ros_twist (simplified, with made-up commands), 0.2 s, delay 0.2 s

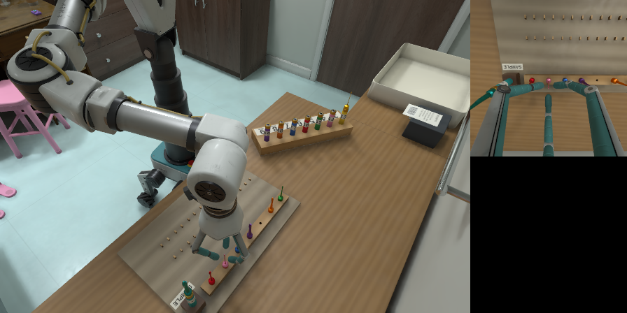R 573 -561 99, 0 0 -100, 67 75 0, 24, tips 0 -19 200, 16 9 199, -16 9 200. Base. Camera 724 -790 724, -31 60 -74, 89 45 -1

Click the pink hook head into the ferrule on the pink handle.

twist: {linear: {x: -0.002, y: 0.001, z: -0.097}, angular: {x: 0.00, y: 0.00, z: 0.00}}
gripper: {position: 0.024}
thumb: {thumb_x: 0.000, thumb_y: 0.000, thumb_z: 0.000}
index: {index_x: 0.000, index_y: 0.000, index_z: 0.000}
middle: {middle_x: 0.000, middle_y: 0.000, middle_z: 0.000}
cmd_vel: {linear: {x: 0.000, y: 0.000}, angular: {z: 0.00}}
